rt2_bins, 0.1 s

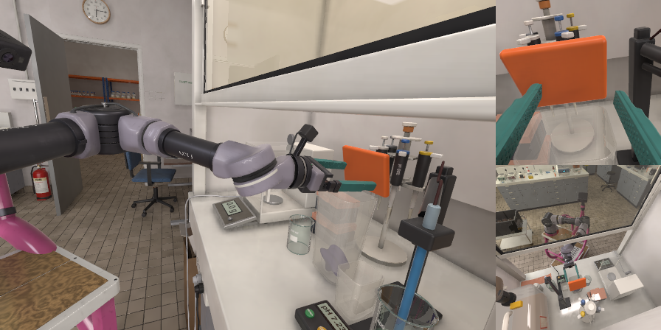R 681 508 276, 71 70 -9, 67 -71 -23, 80. Camera 656 -26 404, -39 89 -24, 91 42 6

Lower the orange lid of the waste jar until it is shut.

0 131 125 133 141 133 129 0
